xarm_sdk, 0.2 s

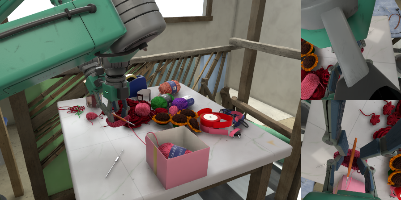R 448 31 86, 0 0 -100, 97 24 0, 37. L 438 66 109, 17 -69 -70, -97 -24 0, 25. Camera 219 -646 458, 43 82 -39, 89 -46 0
right.set_servo_cartesian([447.8, 30.5, 85.9, -179.9, -0.1, 104.1])
right.set_gripper_position(268)
left.set_servo_cartesian([438.3, 66.2, 109.3, 179.9, -45.2, -76.1])
left.set_gripper_position(183)

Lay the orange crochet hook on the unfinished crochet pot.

right.set_servo_cartesian([447.5, 30.6, 71.4, -179.9, -0.1, 104.2])
left.set_servo_cartesian([438.2, 66.3, 94.0, 179.9, -45.2, -76.1])
